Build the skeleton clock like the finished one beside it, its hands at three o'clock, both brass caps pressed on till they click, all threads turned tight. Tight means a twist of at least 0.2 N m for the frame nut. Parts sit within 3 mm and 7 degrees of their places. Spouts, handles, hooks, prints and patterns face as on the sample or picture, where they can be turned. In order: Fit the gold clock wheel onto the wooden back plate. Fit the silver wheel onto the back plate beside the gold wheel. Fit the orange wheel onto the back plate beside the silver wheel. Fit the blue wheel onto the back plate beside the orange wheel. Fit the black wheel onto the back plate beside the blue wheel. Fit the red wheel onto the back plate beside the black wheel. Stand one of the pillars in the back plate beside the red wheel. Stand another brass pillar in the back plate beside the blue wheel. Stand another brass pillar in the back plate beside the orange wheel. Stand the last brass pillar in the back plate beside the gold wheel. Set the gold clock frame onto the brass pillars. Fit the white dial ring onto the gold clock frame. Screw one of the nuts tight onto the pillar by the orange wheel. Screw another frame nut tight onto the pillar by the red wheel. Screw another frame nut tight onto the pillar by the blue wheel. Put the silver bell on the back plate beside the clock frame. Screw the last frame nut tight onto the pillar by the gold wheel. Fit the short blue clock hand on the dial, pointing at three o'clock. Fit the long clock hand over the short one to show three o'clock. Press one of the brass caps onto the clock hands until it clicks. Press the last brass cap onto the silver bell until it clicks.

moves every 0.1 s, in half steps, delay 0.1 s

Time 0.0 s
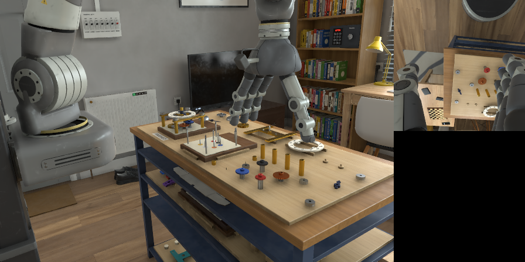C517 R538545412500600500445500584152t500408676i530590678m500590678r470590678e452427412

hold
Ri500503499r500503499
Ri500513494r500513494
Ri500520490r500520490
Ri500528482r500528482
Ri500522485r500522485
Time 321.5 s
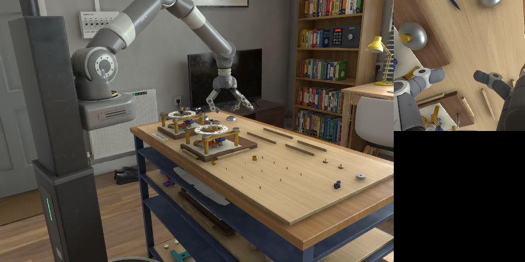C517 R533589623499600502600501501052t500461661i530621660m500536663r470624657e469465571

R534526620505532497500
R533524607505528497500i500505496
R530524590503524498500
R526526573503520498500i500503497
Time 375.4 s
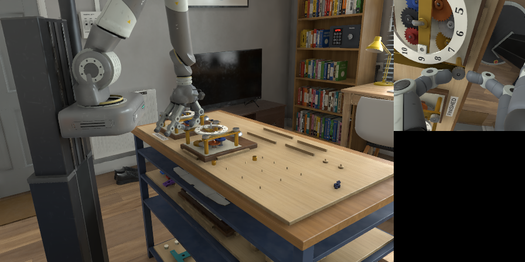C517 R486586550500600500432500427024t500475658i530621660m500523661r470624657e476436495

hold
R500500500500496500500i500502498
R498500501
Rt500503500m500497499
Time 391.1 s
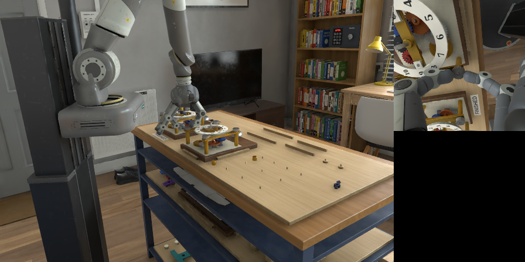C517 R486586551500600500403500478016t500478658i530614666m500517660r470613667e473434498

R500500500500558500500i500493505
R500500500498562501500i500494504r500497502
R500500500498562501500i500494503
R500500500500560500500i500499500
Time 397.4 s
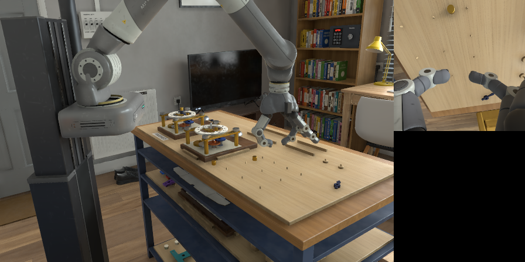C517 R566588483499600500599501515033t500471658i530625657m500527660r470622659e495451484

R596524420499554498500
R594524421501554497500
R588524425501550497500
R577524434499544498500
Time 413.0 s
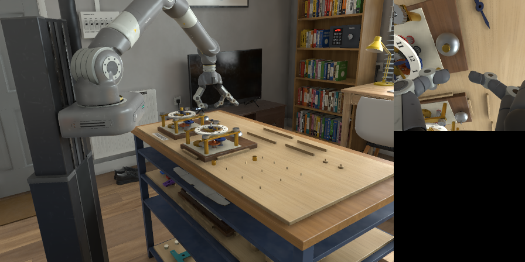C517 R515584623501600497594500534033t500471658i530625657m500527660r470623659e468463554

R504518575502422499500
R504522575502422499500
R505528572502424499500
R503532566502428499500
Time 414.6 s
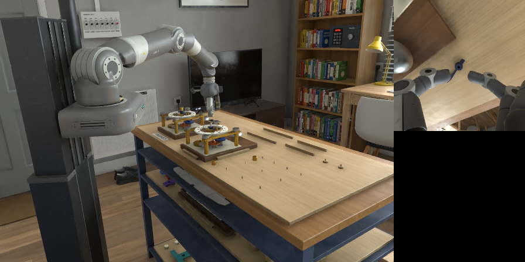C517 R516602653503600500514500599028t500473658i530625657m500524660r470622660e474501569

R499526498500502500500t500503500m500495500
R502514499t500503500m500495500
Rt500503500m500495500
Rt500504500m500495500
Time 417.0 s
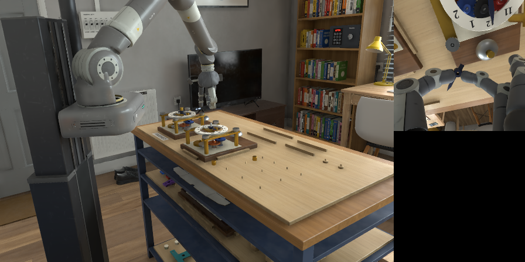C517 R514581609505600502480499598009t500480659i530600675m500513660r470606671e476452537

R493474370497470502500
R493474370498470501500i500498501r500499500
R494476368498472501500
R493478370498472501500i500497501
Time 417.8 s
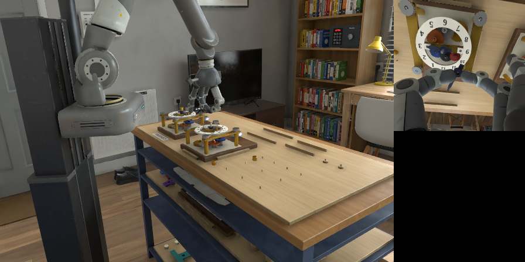C517 R510572551504600503440500580009t500480659i530595676m500513660r470599674e463429499

R501524467
R499522487498498501500
R499512498
R500504500500500500500
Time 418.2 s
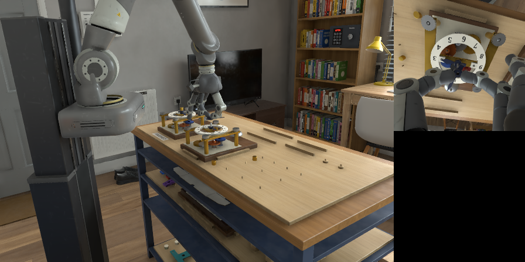C517 R510577545503600502436500577009t500480659i530594676m500513660r470596676e465430499

hold
hold
hold
R500504500499500498500
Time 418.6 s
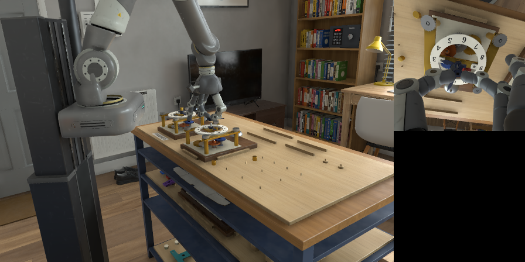C517 R510577545503600503436500577009t500480659i530594676m500513660r470596676e466430499

R500510500
R498512501
R500510500
R500510500
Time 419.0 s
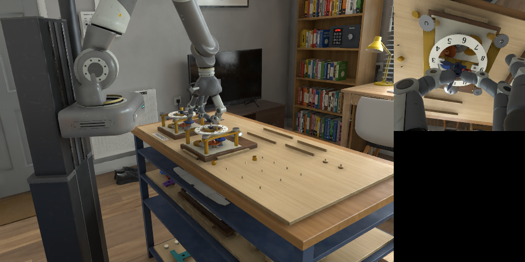C517 R510579545503600502436501577009t500480659i530594676m500513660r470596676e467431500

R500510500
R499510498
R499512498
R499514498
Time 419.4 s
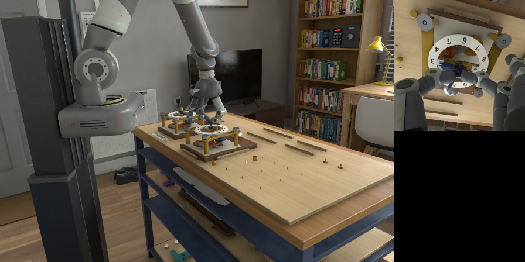C517 R510581545504600502436501577009t500480658i530594676m500513660r470596676e468432500

R499514498
R499514498
R499512498
R499508498
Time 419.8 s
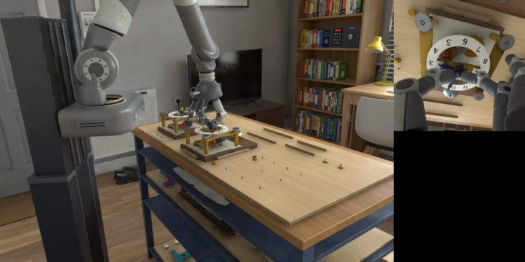C517 R510583545504600502436501577009t500481658i530594676m500513660r470596676e470433501

hold
hold
R500500500
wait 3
Rt500508496m500489494r500499501
R500502500t500503499m500496498r500499500
R499502498t500499500m500501500r500501500
R499504498t500498500m500502500r500501500
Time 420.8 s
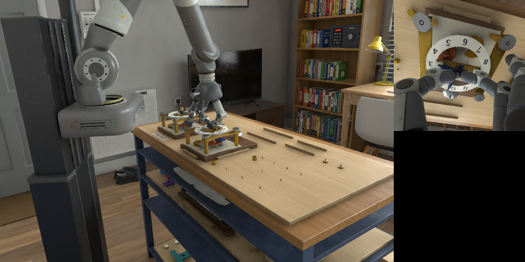C517 R510583545504600502436501577009t500481658i530594676m500513660r470595676e470433501

Rt500496500m500504500
Rt500495500m500505500
Rt500494500i500513493m500508500r500512493
Rt500498500i500517491m500506500r500516490
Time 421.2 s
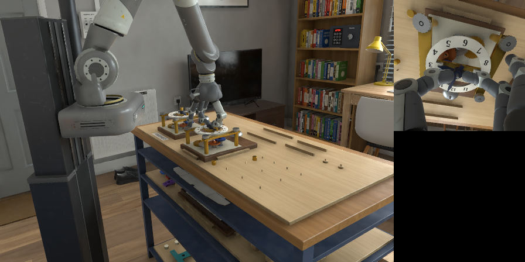C517 R510584545504600502436501577017t500477658i530594676m500517660r470597676e470433501

Ri500522487r500516490
Rt500501500i500518488r500516489
R500498500i500514490r500512492
R500488500500502500500r500510492
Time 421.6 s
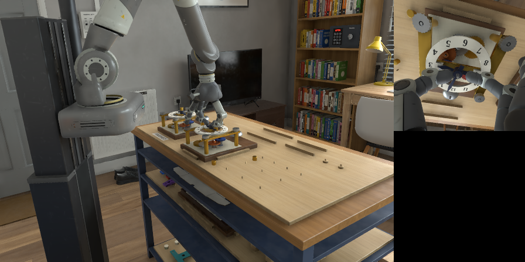C517 R510584545504600502436501577023t500475658i530615664m500522660r470614665e470433501

R500476500500508500500i500504496r500506495
R500478500498526501500i500501499
R500490500498542504500i500501499
R503502501499546506500
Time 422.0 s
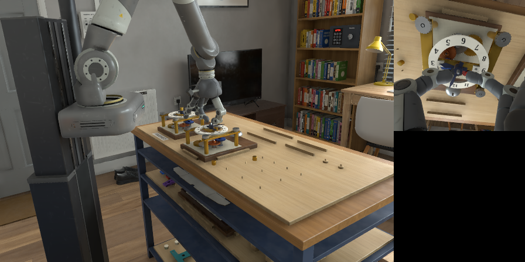C517 R510580545504600501443501582023t500476658i530623658m500522660r470624657e467431501

R503508501499542506500
R502514499499526503500
R500518500
R500512500
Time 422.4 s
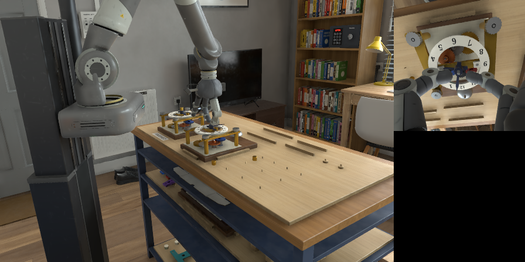C517 R510582545500600500469500595023t500476658i530625657m500522660r470625657e469433503

R499504498500500500500
hold
R500500500
Rt500504500m500496500
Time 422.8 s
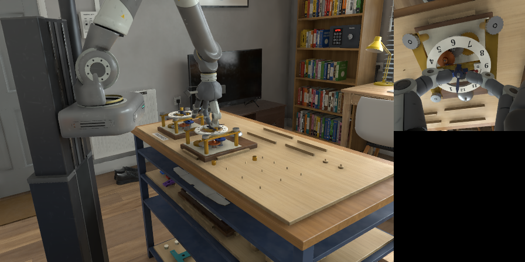C517 R510583545500600500470500595023t500476658i530625657m500522660r470625657e470433504

Rt500505500m500495500
Rt500505500m500495500
R500500500500498500500t500504500m500495500
Rt500504500m500495500
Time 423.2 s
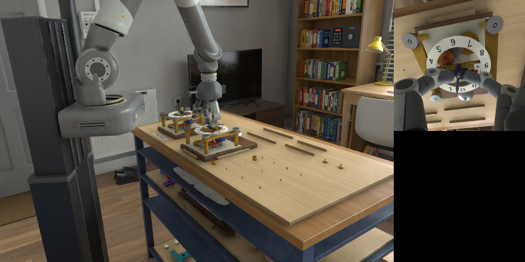C517 R510583545500600500470500595014t500480658i530625657m500517660r470625657e470433504

R500500500501498502500t500498500m500495500
Rt500498499m500498500
R500502500500498500500t500502497i500498501m500496497r500498502
Ri500495504m500496497r500495504
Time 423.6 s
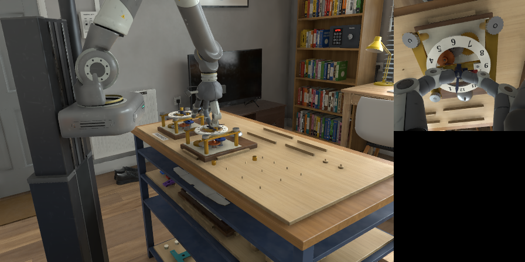C517 R510583545500600500468500595011t500480659i530624657m500514661r470625657e471434503

R502500499500492500500t500504498i500493506m500495497r500495504
R500500500500484500500m500494497r500495504
R500500500500476500500t500505499i500493505m500493497r500493505
R499500498500470500500t500505498i500493505r500492506
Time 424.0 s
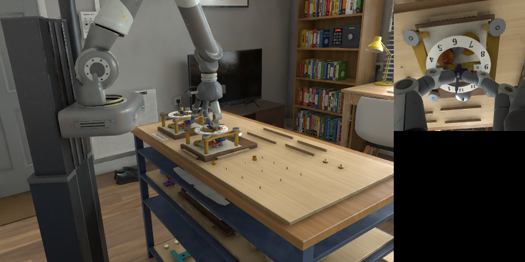C517 R510583545500600500462500593011t500480658i530619662m500514660r470620661e471434503

R499500498500472500500t500506498i500493505m500492496r500492506
R500500500500478500500t500506497i500493505m500491495r500492505
R500500500500488500500t500507497i500493505m500490495r500493504
R500500500500496500500i500494504m500489494r500494504
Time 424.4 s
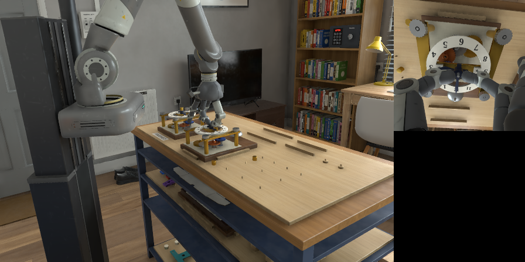C517 R510583545500600500443500583010t500481658i530610669m500514660r470609669e472434502

Rt500508496i500495503m500488494r500494503
Rm500487493r500494503
Rt500507497m500489495r500496502
Rt500503499i500501500m500496498r500502499
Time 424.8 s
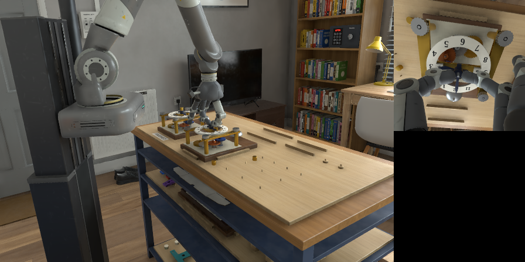C517 R510583545500600500443500582010t500481658i530604672m500514660r470602672e472434502

Rt500499500i500502499m500501500r500504498
Rt500498500m500502500r500504498
Rt500496500m500504500
Rt500494500i500503498m500507500r500504498
Rt500492500i500510493m500510500r500511493
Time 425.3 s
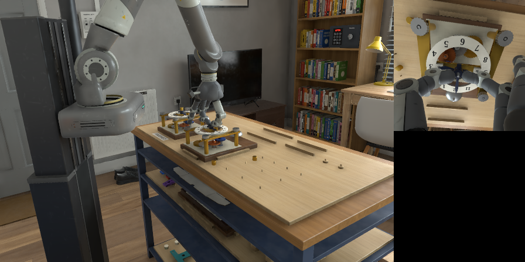C517 R510583545500600500443500582015t500478658i530606671m500516660r470606671e472434502

Rt500494500i500513490r500514490
Ri500514490r500513490
Ri500510492r500509492
Ri500507495r500506495
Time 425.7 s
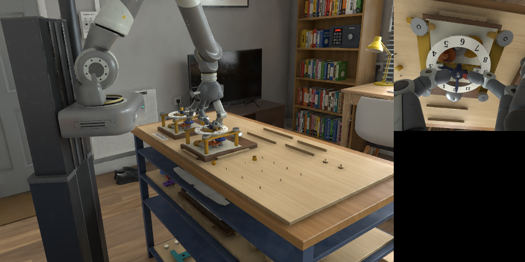C517 R510583545500600500443500582029t500472658i530617663m500525660r470618662e472434502

hold
R500498500i500502498
R501484497500504500500t500501500
R500470493500510500500
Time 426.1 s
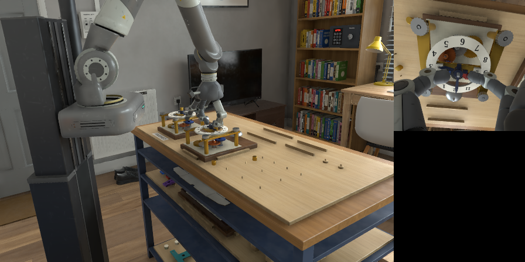C517 R510583545500600500443500582031t500471658i530624658m500526660r470624657e472434502

R499468479500530500500
R500476465500556500500
R501484455500572500500
R501490452500578500500
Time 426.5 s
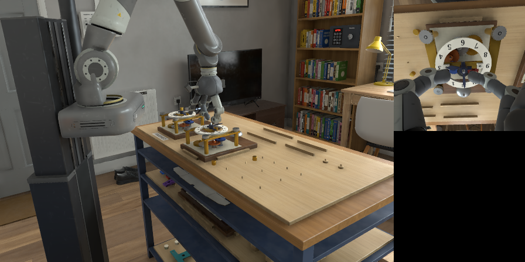C517 R510577539500600500471500596030t500472658i530624657m500526660r470624657e464429498

R500494451500582500500r500501500
R500496451500582500500
R500498451498580501500
R502500450498580501500
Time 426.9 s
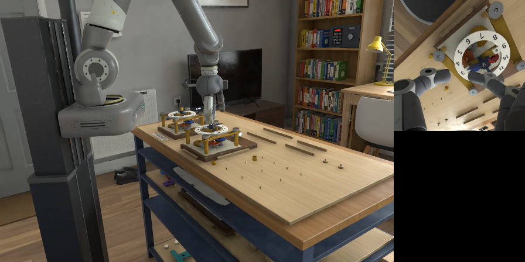C517 R510576530500600500526499597030t500472658i530624657m500526660r470626656e460428497

R502502450500580500500r500501499
R500506451500580500500
R500514451500580500500
R501528452500580500500
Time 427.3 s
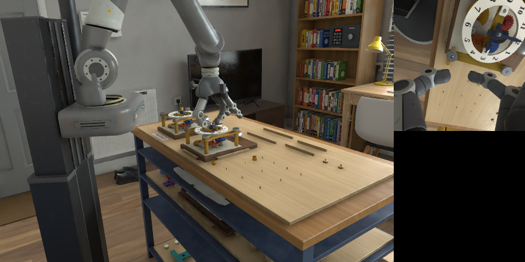C517 R510576518500600500582500557030t500472658i530624657m500526660r470623658e458427496

R501550455498574501500
R501570460498564501500
R500574474499542498500
R499566487499520498500
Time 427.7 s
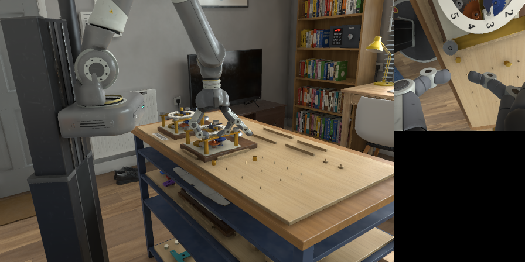C517 R511589508499600500600501508030t500472658i530624657m500526660r470623658e470432498

R500548496499506498500
R500530500
R500514500500500500500
hold
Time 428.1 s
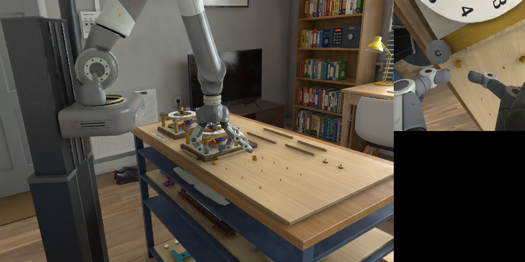C517 R511598507500600500600500502030t500472658i530624657m500526660r470623658e477437500

hold
hold
R498512501t500505500m500495500
R499524498
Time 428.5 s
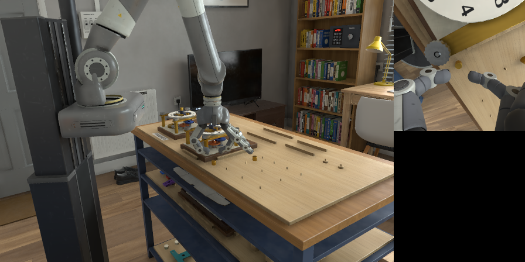C517 R511598507500600500600500502030t500472658i530624657m500526660r470623658e477437500

R499532498502500499500m500495500
R500532500t500504500m500495500
R500524500m500495500
R500514500t500503500m500495500
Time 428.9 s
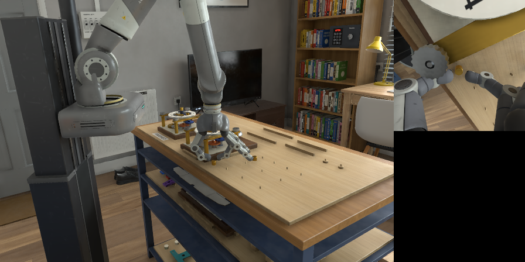C517 R510605507500600500600500502019t500478658i530624657m500519660r470623658e483441501

Rt500504500m500495500
Rm500495500
Rt500504499m500495499
Rt500505499m500494499
